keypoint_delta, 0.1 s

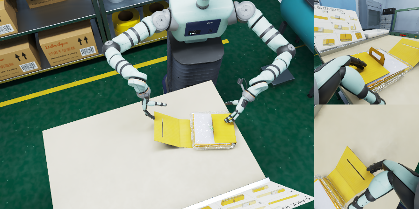R -32 1190 716, 82 55 -15, -57 79 -22, 81, tips 13 -11 103, 18 89 104, 4 93 104. L 305 1263 749, -70 71 8, 13 2 99, 81, tips 13 11 103, 18 -89 104, 3 -90 105. Base. Camera 1335, -3 84 54, 100 3 0

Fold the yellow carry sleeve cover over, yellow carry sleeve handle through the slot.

R523480499500497500503498500t500500500i500500500m500492502 L500505498501498505501502505t500500500i500500500m497505501 B500500500
